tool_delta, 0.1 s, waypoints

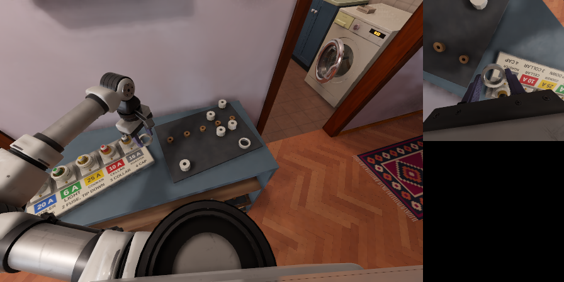R -250 501 386, 0 100 -1, -39 -1 -92, 50. Base. Camera 1424, 0 80 60, 100 0 0

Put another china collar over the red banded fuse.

R429536500500500500491 B500500500
